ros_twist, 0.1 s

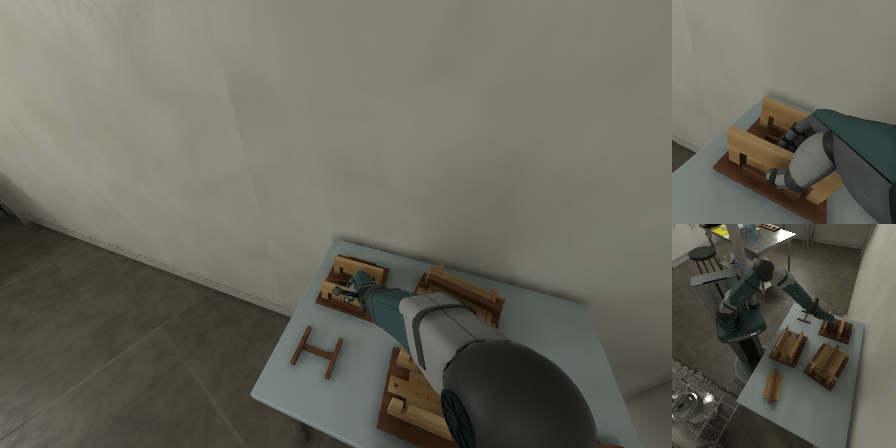R 201 640 933, -31 32 -90, 72 70 0, 29, tips 15 25 124, 22 69 125, 4 68 125. Base. Head 65 41. Camera -24 249 1609, 32 68 -66, 90 -43 0

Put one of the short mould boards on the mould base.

twist: {linear: {x: 0.000, y: 0.000, z: 0.000}, angular: {x: 0.00, y: 0.00, z: 0.00}}
gripper: {position: 0.024}
thumb: {thumb_x: 0.000, thumb_y: 0.039, thumb_z: 0.000}
index: {index_x: 0.000, index_y: -0.031, index_z: 0.000}
middle: {middle_x: 0.000, middle_y: -0.039, middle_z: 0.000}
cmd_vel: {linear: {x: 0.000, y: 0.000}, angular: {z: 0.00}}
head: {pan: 0.00, tilt: 0.00}
